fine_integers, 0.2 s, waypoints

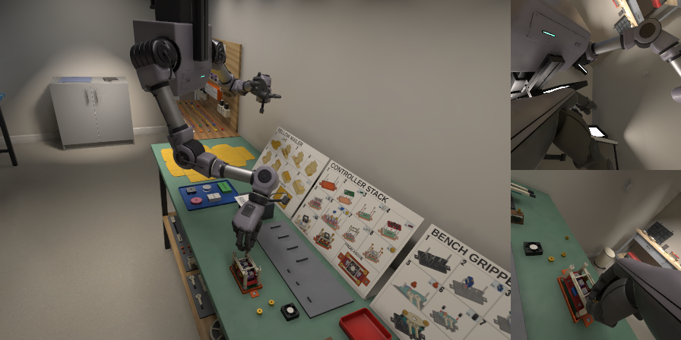R 481 -392 92, 1 -1 -100, -24 -97 0, 6, tips 19 40 122, 21 57 125, 5 64 126, -12 43 56, -28 40 51. L 359 107 477, 74 -64 18, 66 65 -39, 96, tips 15 12 123, 26 -105 124, 5 -106 125, -16 -106 122, -40 -102 103. Base. Camera 694 -1106 727, -26 86 -44, 95 32 7
48108,-39170,9225,31140,-3758,182,569,1920,3971,12238,2132,5688,12464,500,6393,12565,-1176,4271,5582,-2773,4008,5066,35900,10699,47736,2210,14339,-9273,9600,1505,1203,12307,2592,-10548,12442,500,-10625,12529,-1612,-10634,12168,-3973,-10206,10316,0,0,0

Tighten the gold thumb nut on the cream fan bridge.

47761,-38980,8879,31141,-3640,-44,2285,1390,2604,12411,2214,6323,12551,500,6602,12473,-1173,3949,6268,-2670,3746,5645,35856,10718,47730,2208,14344,-9273,9600,1500,1195,12309,2592,-10541,12444,500,-10617,12530,-1612,-10633,12168,-3972,-10201,10319,3,-1,5
